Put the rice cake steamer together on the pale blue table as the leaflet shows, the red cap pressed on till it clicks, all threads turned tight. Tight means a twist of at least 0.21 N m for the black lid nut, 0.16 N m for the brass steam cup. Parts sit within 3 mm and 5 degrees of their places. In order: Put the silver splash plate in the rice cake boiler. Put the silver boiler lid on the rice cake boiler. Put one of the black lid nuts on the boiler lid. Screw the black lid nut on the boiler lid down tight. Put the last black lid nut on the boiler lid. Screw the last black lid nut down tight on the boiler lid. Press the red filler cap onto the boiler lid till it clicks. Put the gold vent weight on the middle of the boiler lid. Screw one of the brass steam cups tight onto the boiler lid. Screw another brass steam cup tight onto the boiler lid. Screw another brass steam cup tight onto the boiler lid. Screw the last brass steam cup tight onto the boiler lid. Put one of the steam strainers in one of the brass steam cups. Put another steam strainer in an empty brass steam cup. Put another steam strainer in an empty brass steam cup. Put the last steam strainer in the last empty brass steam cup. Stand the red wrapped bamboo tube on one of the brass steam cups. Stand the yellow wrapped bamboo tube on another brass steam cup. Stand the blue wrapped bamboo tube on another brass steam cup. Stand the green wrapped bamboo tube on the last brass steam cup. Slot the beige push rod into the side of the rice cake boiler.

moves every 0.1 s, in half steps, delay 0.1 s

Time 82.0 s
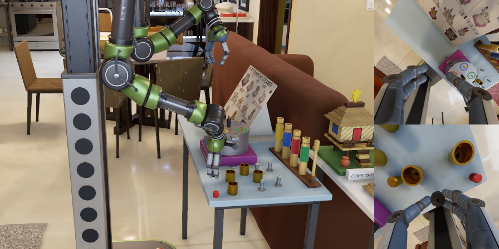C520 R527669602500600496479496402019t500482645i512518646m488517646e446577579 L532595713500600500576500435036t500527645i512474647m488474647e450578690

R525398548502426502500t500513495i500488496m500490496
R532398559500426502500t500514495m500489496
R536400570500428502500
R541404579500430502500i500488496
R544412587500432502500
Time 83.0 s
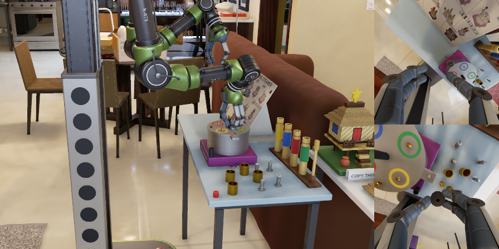C520 R544637632502600496569496428018t500482645i512518646m488517646e478577588 L532595713500600500576500435036t500527645i512474647m488474647e450578690

R512536528502472500500t500509497
R504532511502482500500
R500520502
hold
hold
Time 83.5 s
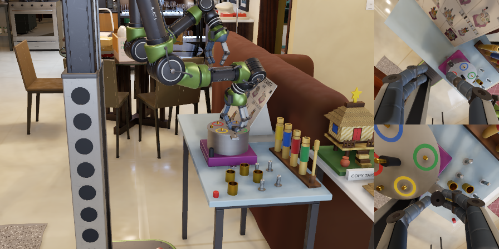C520 R546643637502600497580497440018t500482645i512518646m488517646e482575591 L532595713500600500576500435036t500527645i512474647m488474647e450578690

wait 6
R498498498
hold
hold
R498500498500500498500
R498502500501500494500
hold
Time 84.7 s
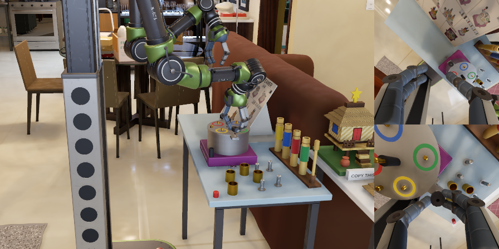C520 R546643637503600497580496441018t500482645i512518646m488517646e482576590 L532595713500600500576500435036t500527645i512474647m488474647e450578690

R498504500
R498506500500500498500
hold
R498508500
R498510498
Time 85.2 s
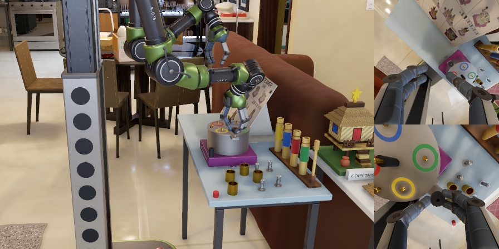C520 R546644637505600497580495441018t500482645i512518646m488517646e481576590 L532595713500600500576500435036t500527645i512474647m488474647e450578690

R498512498
R498512498
R498514500
R498512500
hold
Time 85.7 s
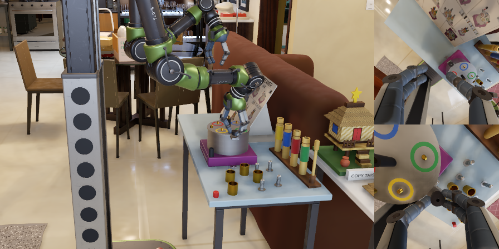C520 R547647637505600497580495441018t500482645i512518646m488517646e482576590 L532595713500600500576500435036t500527645i512474647m488474647e450578690

hold
R498498498t500511497i500489496m500491497
hold
hold
Rt500511496
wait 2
R498500500500546498500t500509497i500491497m500493498
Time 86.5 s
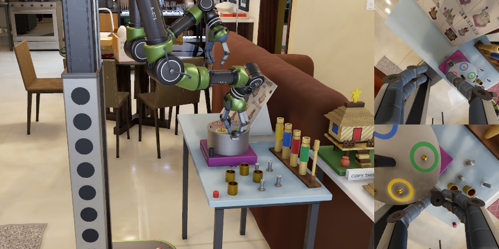C520 R547647637505600497580495441018t500482645i512518646m488517646e482576590 L532595713500600500576500435036t500527645i512474647m488474647e450578690

R500500500500592498500
R500500500500630500500
R502500500502634500500t500511496i500490496m500492497
R502496500502600500500t500512496i500489496m500491497
Rt500514495i500488496m500490497
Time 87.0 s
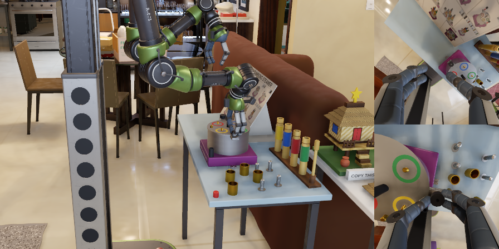C520 R547647638502600494525494403018t500481645i512518646m488517646e473577586 L532595713500600500576500435036t500527645i512474647m488474647e450578690

R500494498
R498496498500506498500
Rm500490496
hold
hold
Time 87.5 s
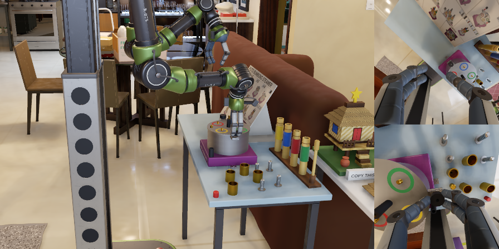C520 R547647638501600494510494401018t500482645i512517646m488516646e471578585 L532595713500600500576500435036t500527645i512474647m488474647e450578690

Rt500507498i500494498m500495498
Rt500501500i500499500m500500501
Rt500499500i500502500m500502500
Rt500498500i500503500m500503500
Rt500497499i500504499m500504499
R498498498500498500500t500492500i500508500m500509500
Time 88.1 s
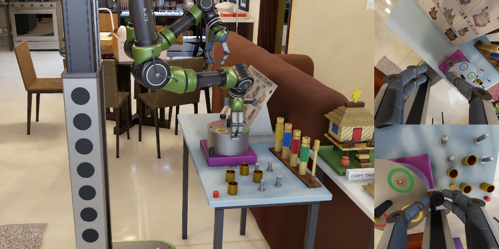C520 R547647638501600494510494401023t500479646i512519647m488518647e471578585 L532595713500600500576500435036t500527645i512474647m488474647e450578690

R501500494500482500500t500490500i500508500m500509500
R501500490500466500500t500494500m500507500
R502502488498452500500m500504500
R506502487498450502500
R522502487500462502500i500501500
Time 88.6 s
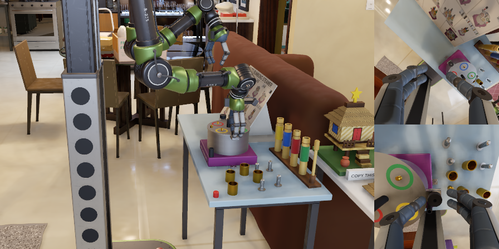C520 R547647636503600494528494404041t500470645i512528646m488528646e474577586 L532595713500600500576500435036t500527645i512474647m488474647e450578690

R539500485
R544500474
R539500457
R512502443
R483502439t500507499
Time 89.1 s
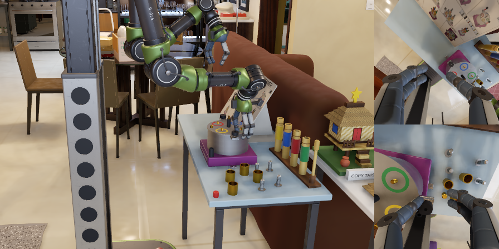C520 R555647632503600495540494409047t500465646i512529646m488529646e481576587 L532595713500600500576500435036t500527645i512474647m488474647e450578690

R452504454498500500500t500508499
R432502480
R437500515t500499501
R455498542t500496501
R490496553t500495501
